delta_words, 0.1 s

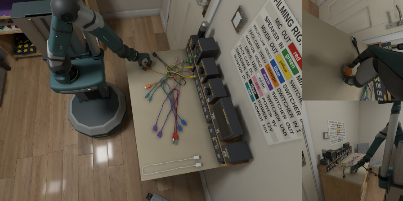R 10 981 640, 31 90 -30, 70 0 71, 16, tips 15 25 124, 15 69 125, 7 43 74. Base. Camera 996, 3 92 38, 100 -4 0

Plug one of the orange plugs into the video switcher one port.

R right 0 close 4t501505500i500496500m500500500
